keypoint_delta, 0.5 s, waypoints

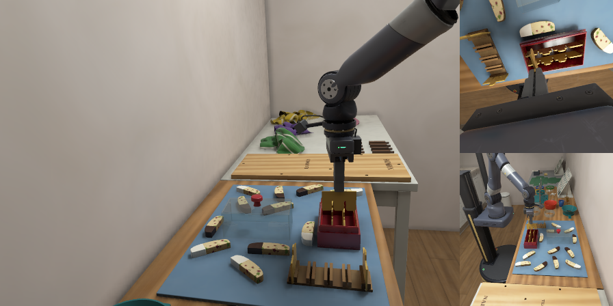R 223 313 762, 0 100 0, 18 0 98, 2. Base. Camera 463, -2 27 96, 100 8 0

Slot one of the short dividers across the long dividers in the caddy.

R503505509500500506502500496 B500500500
